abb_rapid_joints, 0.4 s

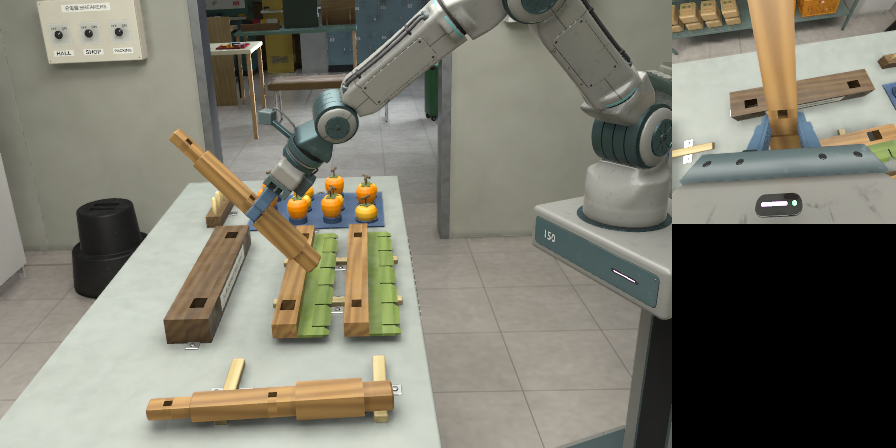R joints -13 41 -32 96 4 10 20, 717 -176 190, 55 -39 -74, -51 -86 7, 35. Torso joints 583. Base. Camera 955 916 581, -31 -88 -36, -94 35 -5
MoveAbsJ [-13.0,40.5,-32.1,95.7,3.6,9.8,20.4], vmax, fine, tool0;
g_MoveTo 34.5;
Set_torso [583.0];
Set_base [0.0,0.0,0.0];

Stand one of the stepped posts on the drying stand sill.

MoveAbsJ [0.2,40.7,-27.4,100.2,0.1,-15.6,19.0], vmax, fine, tool0;
g_MoveTo 24.5;
